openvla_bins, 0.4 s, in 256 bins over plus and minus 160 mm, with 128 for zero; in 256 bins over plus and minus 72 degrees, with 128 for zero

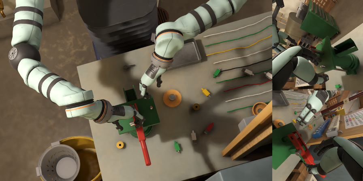R -22 104 1019, 17 60 78, 96 -27 -1, 35, tips 13 16 105, 20 63 105, 5 63 105. L 55 -3 1106, 22 52 82, 73 -65 21, 35, tips 13 -16 104, 20 -63 106, 6 -63 105. Base. Camera 1303, -9 -31 -94

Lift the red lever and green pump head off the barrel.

149 135 141 128 128 128 111 128 128 128 128 128 128 128 128 128 88 149 89 128 148 163 109 128 128 128 128 128 128 128 128 128 128 128 128
